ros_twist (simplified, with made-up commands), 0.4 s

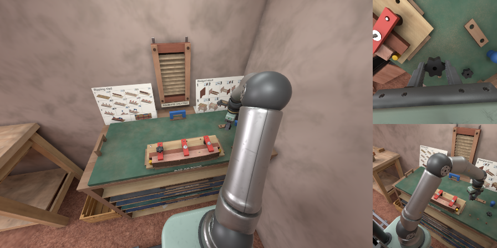R 515 -230 166, 0 0 -100, 76 -65 0, 40. Base. Camera 14 135 718, 71 -14 -69, -19 -98 0

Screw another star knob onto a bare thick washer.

twist: {linear: {x: -0.033, y: 0.160, z: -0.001}, angular: {x: 0.00, y: 0.02, z: 1.42}}
gripper: {position: 0.030}
cmd_vel: {linear: {x: 0.000, y: 0.000}, angular: {z: 0.000}}
